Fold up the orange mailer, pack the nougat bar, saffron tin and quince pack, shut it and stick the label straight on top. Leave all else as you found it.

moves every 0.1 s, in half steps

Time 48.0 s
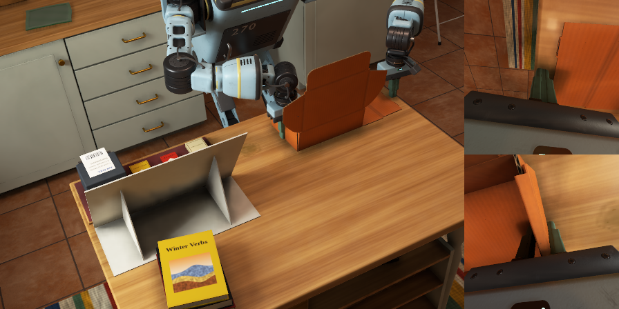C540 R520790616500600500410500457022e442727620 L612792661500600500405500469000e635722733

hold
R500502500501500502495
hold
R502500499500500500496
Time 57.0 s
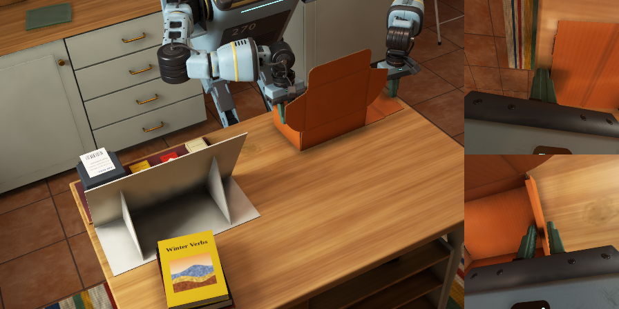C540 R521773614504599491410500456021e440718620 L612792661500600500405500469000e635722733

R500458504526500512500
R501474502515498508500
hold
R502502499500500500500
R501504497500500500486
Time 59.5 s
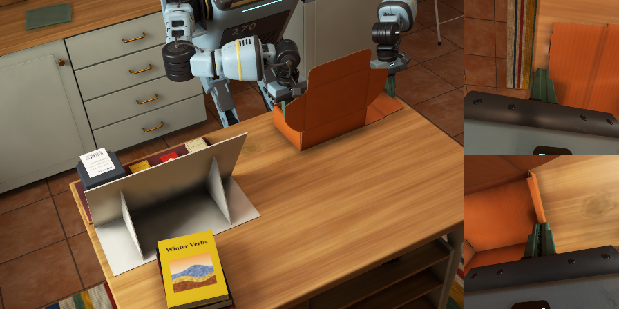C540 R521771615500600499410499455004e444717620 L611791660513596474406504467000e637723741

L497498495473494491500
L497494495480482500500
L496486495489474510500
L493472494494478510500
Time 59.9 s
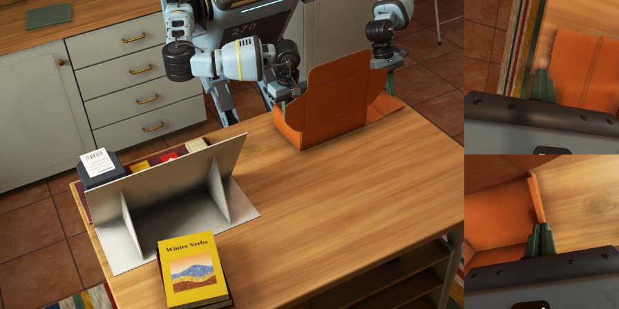C540 R521771615500600499410499456004e444717620 L611789660517592465411499454000e638724745

L488460493496486506500
L481450489e500474487
L476442487e498474481
L469436481504500503500e498476472
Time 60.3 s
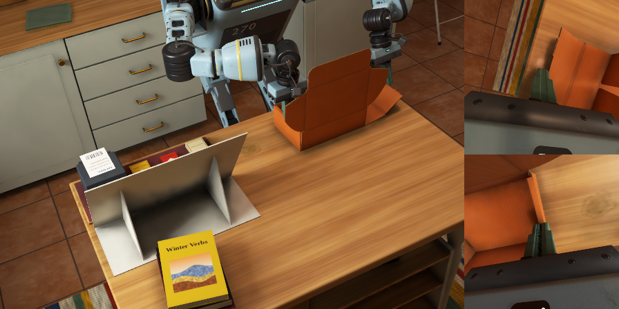C540 R521771615499600499410499456004e444717620 L607777658518592465414498450000e638720743

L461434479507500506500e494472459
L453436476515502508500
L447438472521502512500
L440448471524502513500
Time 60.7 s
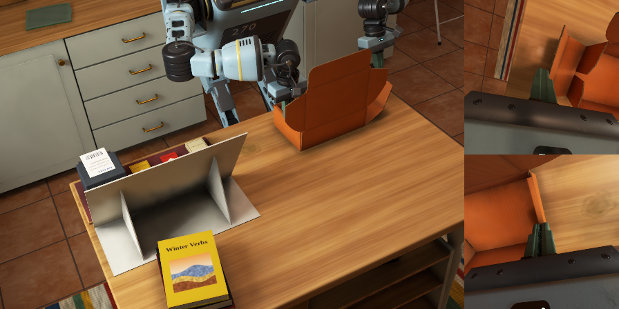C540 R521771615500600499410499456004e444717620 L597764653511597477414498450000e635714731

R502516499502500499500 L435454466526504512500
L430462465527506511500
L427470462526508512500e453476416
L429482463519508511500
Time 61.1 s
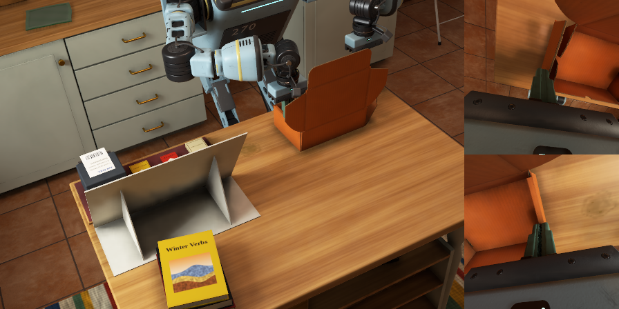C540 R521771615500600500410500456003e444717620 L581756646502600496411500454000e626709713

L435492462512506506500
L450504469506504504500
L465514472501502502517
L478524482500500500500
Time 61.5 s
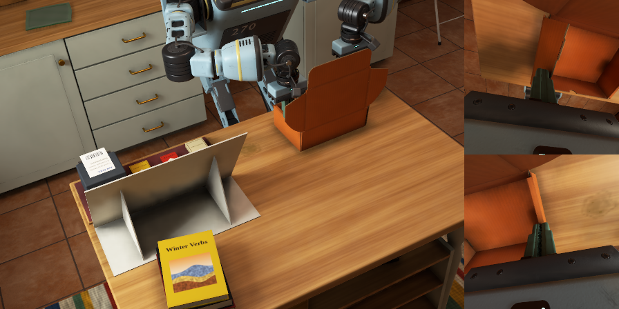C540 R521771615500600500410500456004e444717620 L571757640500600500410500456004e618709702

L483530488500500500540
L489538492500500500530
L495544494498500501539
L497550495495500498500e504514503
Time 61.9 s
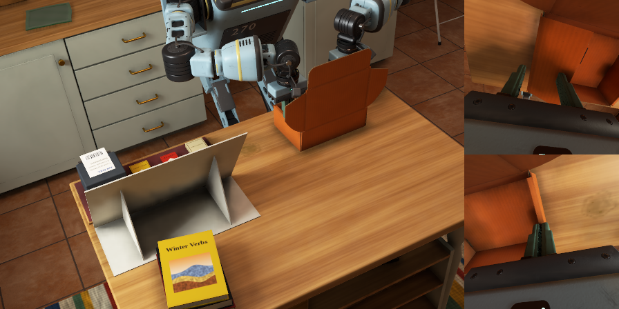C540 R521771615500600500410500456004e444717620 L569765639500600499410499456062e616712700

R502514499 L498552496491500495521e504516503
R502498499 L498550496488500493500e504520503
R502482499 L500552496485500492497
R502468499 L503550496481498489500
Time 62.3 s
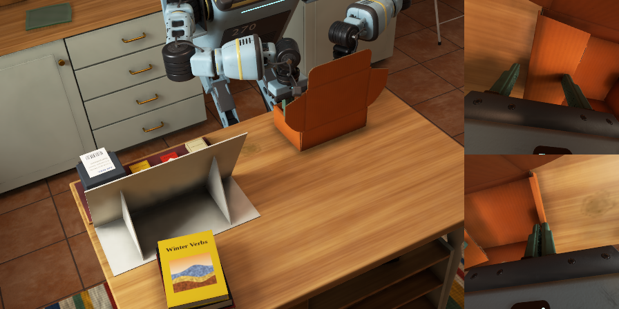C540 R521769615500600500410500456003e444716620 L568776638505599488410500456073e618716701

R500468500 L502548499479498488489
R498482501 L503542501480500490500
L505538502483500492492
L507534501486500493500
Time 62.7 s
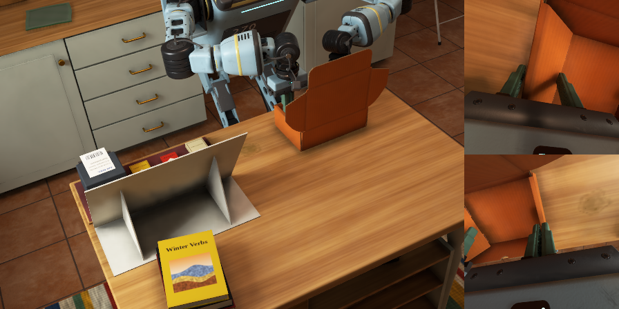C540 R521765615500600500410500456003e444714620 L569785638512596474411499455056e619721703

L509530505488500493489
L512524506488500493500
L514518507490500494480
L514512507494500496500e507500510
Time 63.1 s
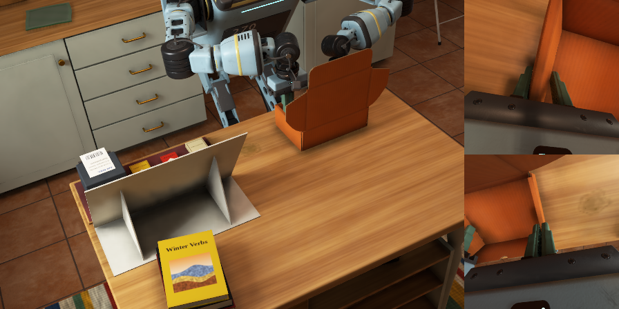C540 R521765615500600500410500456003e444714620 L571789639516593466410499456030e621724706

L513506505496500497500
L512506506
hold
hold
L504508503504500498490
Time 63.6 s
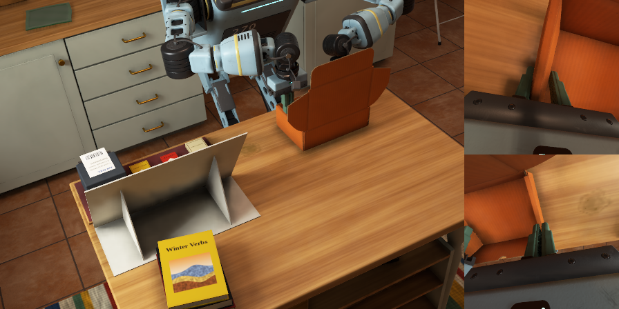C540 R521765615500600500410500456003e444714620 L572789640516592464410498456028e622723707

hold
hold
L503508501503500496490
L503508501503500496490
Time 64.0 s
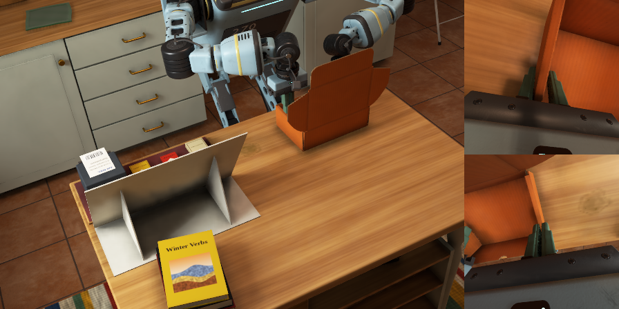C540 R521765615500600500410500456003e444714620 L573789640516592464410498456020e623724708

L500508500503500496490
L500508500503500496491
L499506498503500496492
L499506498502500499493
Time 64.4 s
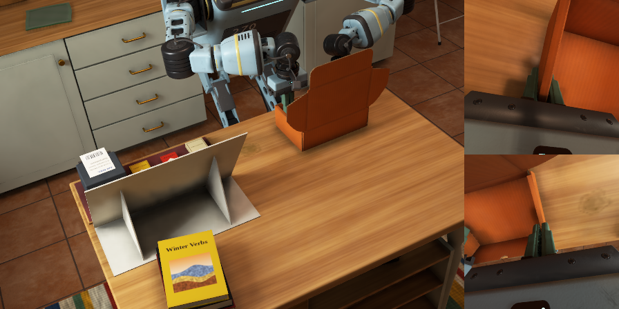C540 R521765615500600500410500456003e444714620 L573789640516592465410499456010e623723707

L499508498502500499495
L499506498501500497495
L499506498500500500495
L499512498497500499497
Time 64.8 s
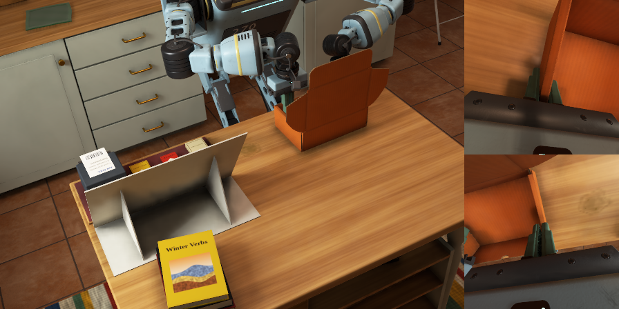C540 R521765615500600500410500456003e444714620 L573789640517592465410500456009e622723707

L500520496495500498500
L501530493492500497500
L503538492489500496506
L503542492491500495500
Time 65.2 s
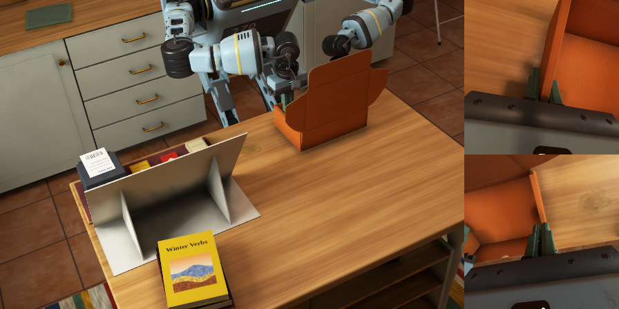C540 R521765615500600500410500456003e444714620 L573789640518591462410499456010e623724708

L504540494494498496500
hold
hold
hold
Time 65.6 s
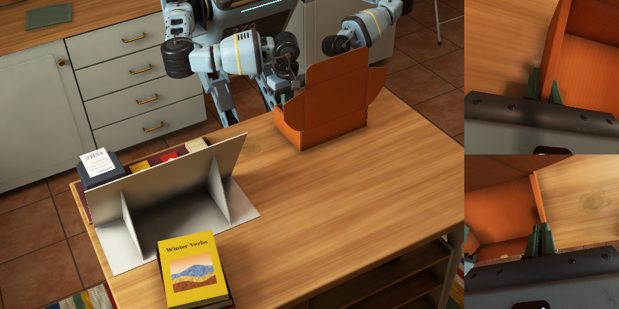C540 R521765615500600500410500456003e444714620 L573789640518590461410500456009e622725707

L502540495495498498511
hold
hold
L505538496
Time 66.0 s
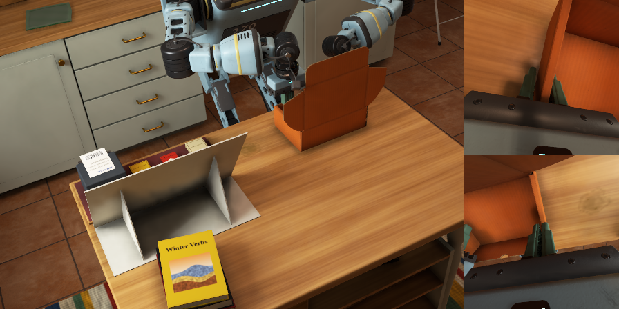C540 R521765615500600500410500456003e444714620 L573790640517591462410498456020e622725707

R490502494500500500507 L505520497498500496500
R469504490 L503492501507500501500e497484495
R445504486500502500520 L501464502516498506500
R422502484e425498505 L497442504523500511500
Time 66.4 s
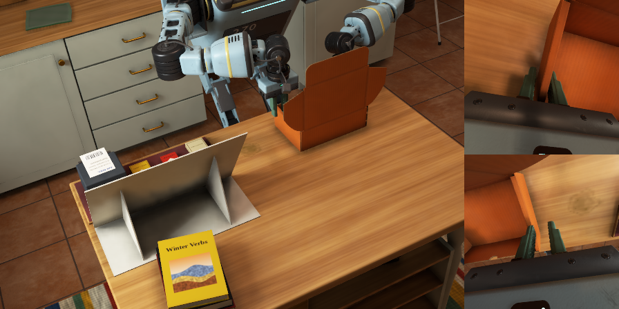C540 R512766613500600500410500457023e437715620 L573785640513595472410499456020e622721707

R407502482500500500513e414496510 L496434506528500513500
R405504481 L496430506531500514500
R405506481503502501513 L501430506529506515500
R405506481 L508428507522514514500
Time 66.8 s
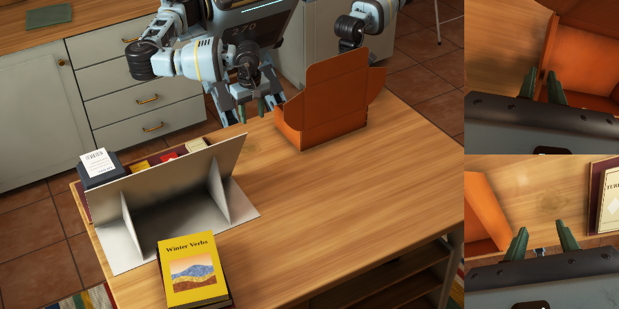C540 R491766609500600500410500457049e417715623 L573770642502600493409499458020e621714705

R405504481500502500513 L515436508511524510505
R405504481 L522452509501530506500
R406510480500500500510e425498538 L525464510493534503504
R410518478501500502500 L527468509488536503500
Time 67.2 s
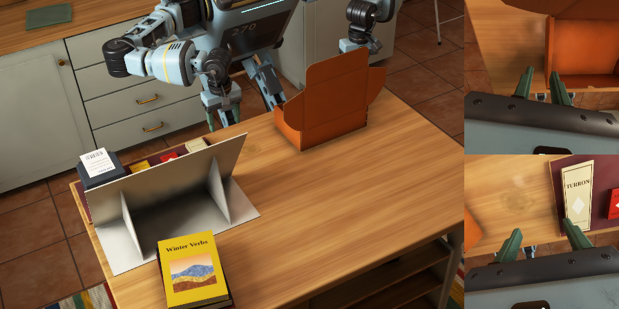C540 R470768604501600500409500458072e399716631 L578759644496600492402495481030e624711709

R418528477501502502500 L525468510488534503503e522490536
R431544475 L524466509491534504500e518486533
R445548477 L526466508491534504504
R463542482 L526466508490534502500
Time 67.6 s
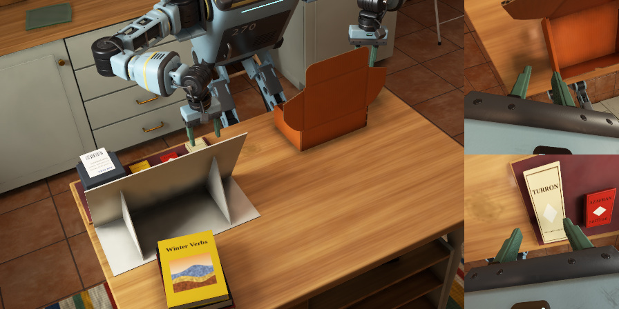C540 R456777599500600500409500458072e389718638 L584752645490599486401491508037e628709717

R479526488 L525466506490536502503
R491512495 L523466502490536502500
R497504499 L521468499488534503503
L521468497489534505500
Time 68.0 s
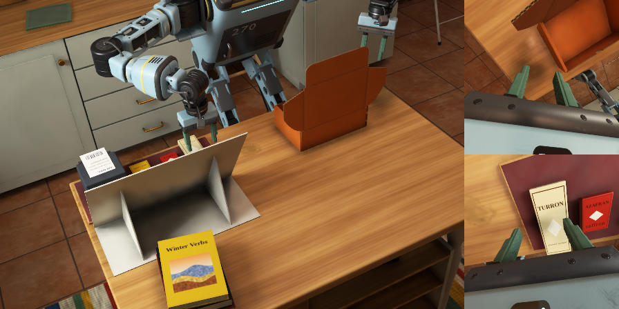C540 R454780598500600500409500458072e388720639 L589744646483597481407491535043e631708722

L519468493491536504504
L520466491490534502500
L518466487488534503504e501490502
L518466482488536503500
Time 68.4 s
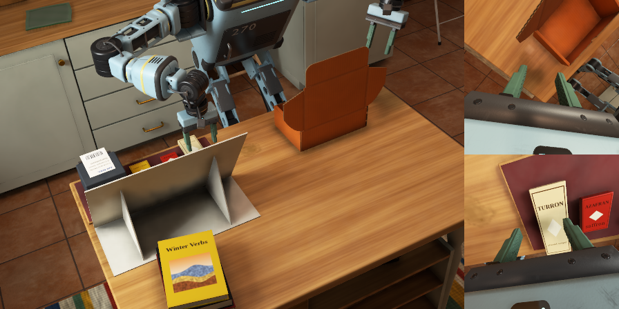C540 R454780598500600500409500458072e388720639 L593736643475595479420492559051e632708724

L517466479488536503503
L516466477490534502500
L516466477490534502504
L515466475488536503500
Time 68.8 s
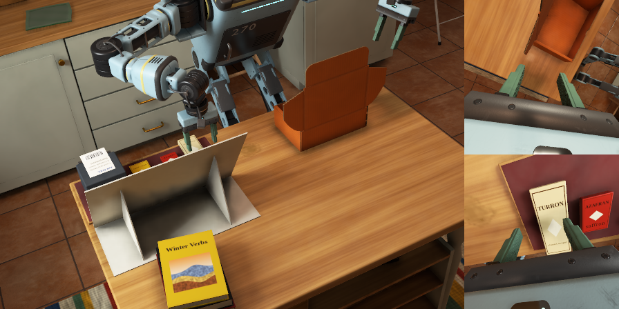C540 R454780598500600500409500458072e388720639 L597729638467592480439496579058e630706720

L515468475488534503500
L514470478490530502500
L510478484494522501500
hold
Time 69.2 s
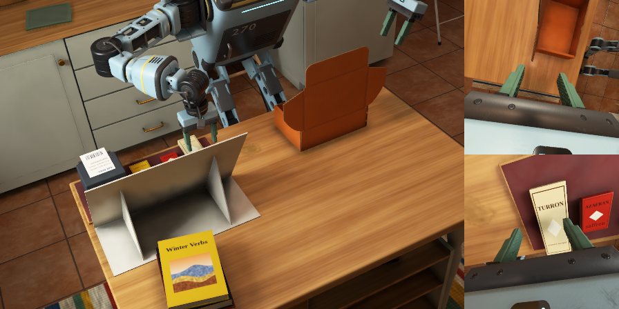C540 R454780598500600500409500458072e388720639 L599723634462591481456500590058e627705715

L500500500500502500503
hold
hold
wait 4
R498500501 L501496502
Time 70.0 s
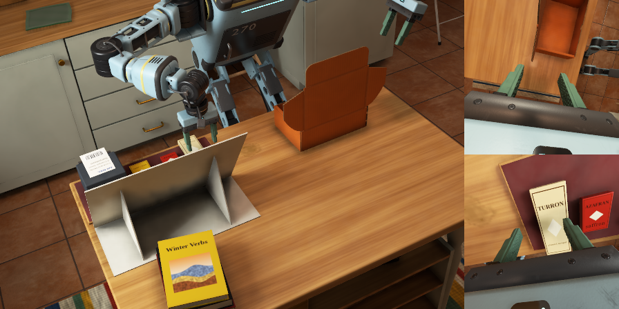C540 R454780598500600500409500458072e388720639 L599724634462591482456500590061e626705714

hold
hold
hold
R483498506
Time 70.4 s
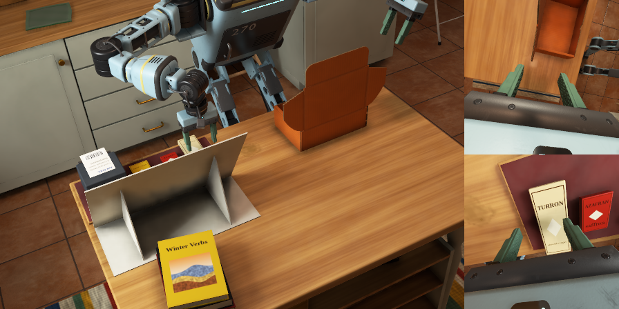C540 R453780598500600500409500458072e388720639 L599723634462591482456500590061e627705715

R468498513
R466498512
R472500511
R485500505
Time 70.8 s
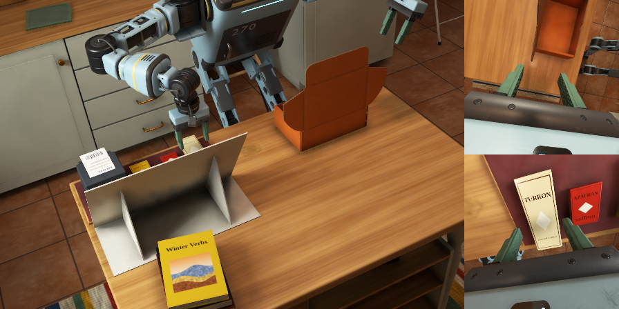C540 R447779601500600500409500458072e382719644 L599723634462591481456500590061e626705715

hold
R500500500
hold
R500504500
R504520494
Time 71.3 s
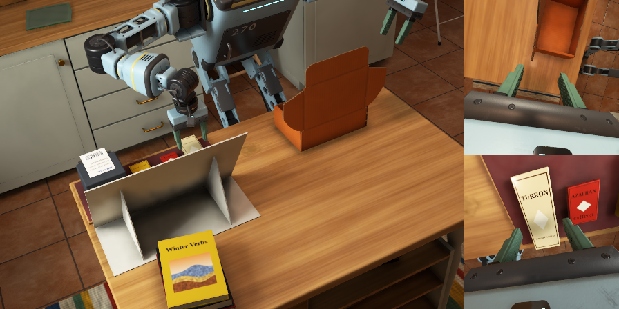C540 R446780601500600500409500458072e382719644 L599723634462591482456500590061e627705715

R507536488499500498500
R505540491
R501534497
R500520500
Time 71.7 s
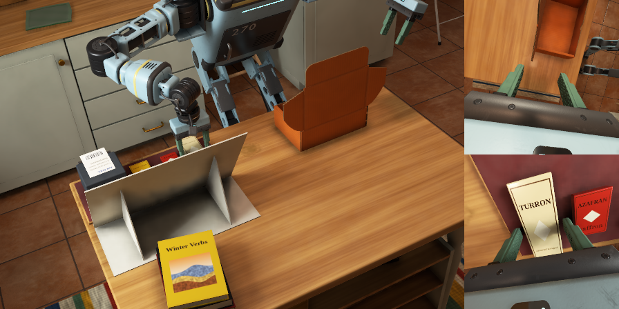C540 R447787599501600500409500458072e383721643 L599723634462591482456500590061e627705714

hold
hold
R500498500500500500460
R500498500500500500460
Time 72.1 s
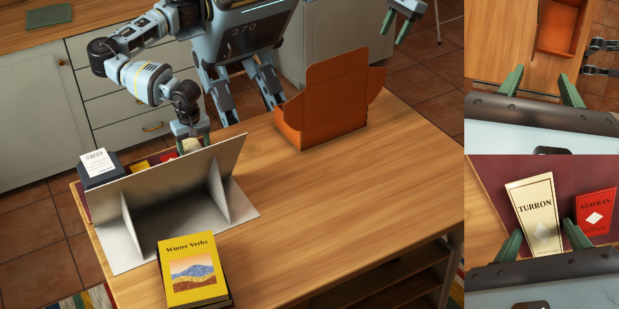C540 R447788600501600500409500458070e383722643 L599723634462591482456500590061e627705715

R500500500500500500460
R500500500500500500460
R500496500500500500490
R503476501500500500490
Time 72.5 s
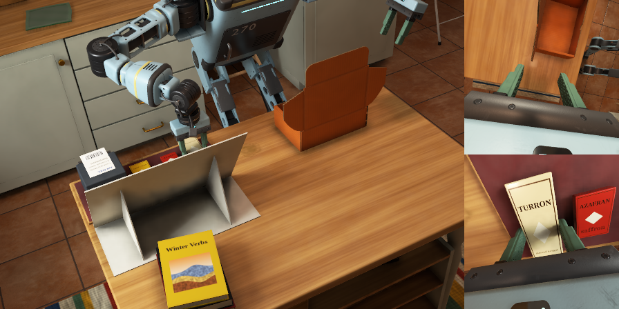C540 R447788600501600500409500458058e383722643 L599723634462591482456500590061e627705715

R508450503500498500490
R528432507500490500500e512478488
R547428511500480500500
R561438511500470500500 L500500500
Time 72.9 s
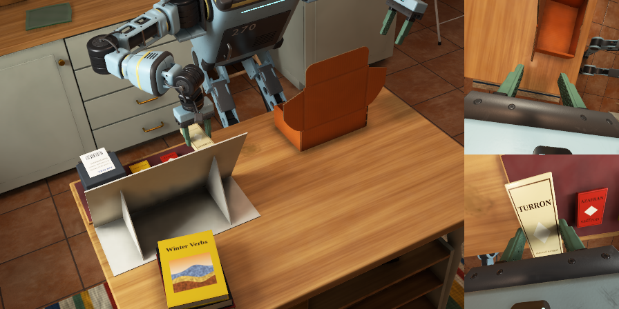C540 R453775601501600500413500451057e386718641 L599723634462591482456500590061e626705714

R569454514500466500500
R573462514500464500500
R574466516500464500500
R575472518500464500500
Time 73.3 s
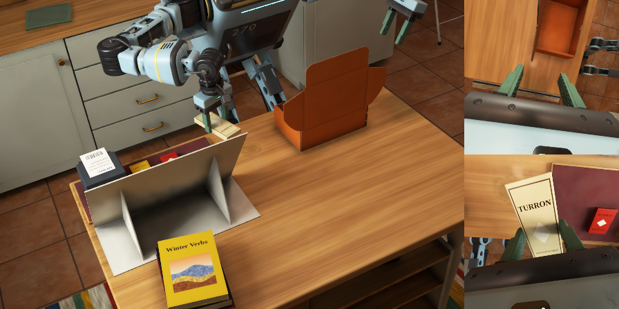C540 R469766604501600500429500430057e396716633 L599723634462591482456500590061e626705714

R576478519500464500500
R575486522500464500500e563486470
R576490524500464500500
R577496528500464500500
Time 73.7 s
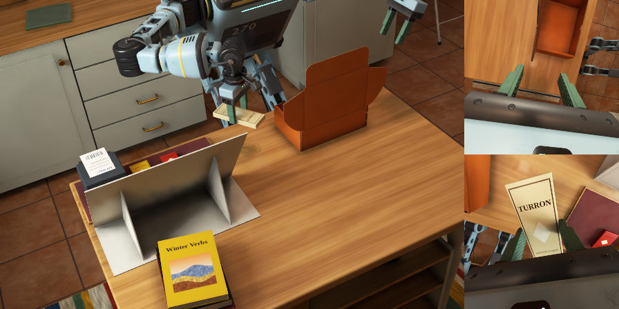C540 R486762609500600500451500413057e410714626 L599723634462591481456500590061e626704715

R578502529500464500500
R578502529499464498500
R578502529499464498500e572498484
R578502529500464500500e574492487
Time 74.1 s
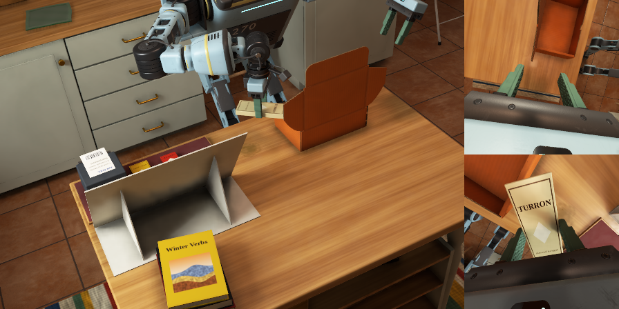C540 R503763615500600500478500403057e426714621 L599723634462591482456500590061e627705715

R578502529500464500500
R578502529499464498500
R576504530500464500500
R578502529500464500500
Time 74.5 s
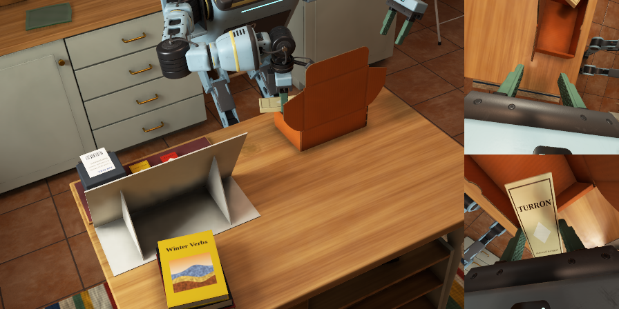C540 R520764622500600500506500400057e443714620 L599723634462591482456500590061e626704715

R578502529499464498500
R578502529499464498500e576498511
R575502528500464500500e576494515
R567502526500468500500e568496517
